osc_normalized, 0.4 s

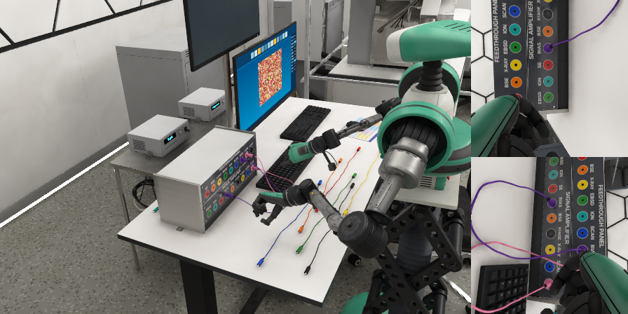R 484 -130 125, 48 -47 -74, 73 68 4, 8, tips 18 31 106, 18 64 108, 6 43 75, -10 40 66, -22 39 60. L 475 247 110, 47 57 -68, -82 56 -9, 9, tips 18 -30 107, 18 -64 108, 6 -43 74, -10 -40 66, -22 -39 59. Base. Camera -37 1357 1031, 41 -78 -48, -90 -43 -6

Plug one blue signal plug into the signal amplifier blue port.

[-0.201, -0.155, -0.071, 0.039, 0.061, -0.433, 0.83, 0.000, 0.000, 0.000, 0.000, 0.000, 0.000, 0.000, 0.000, 0.000, 0.000, 0.000, 0.000, 0.000, 0.000, 0.000, -0.129, 0.175, -0.050, -0.004, 0.070, 0.347, 0.82, 0.000, 0.000, 0.000, 0.000, 0.000, 0.000, 0.000, 0.000, 0.000, 0.000, 0.000, 0.000, 0.000, 0.000, 0.000, 0.000, 0.000, 0.000]
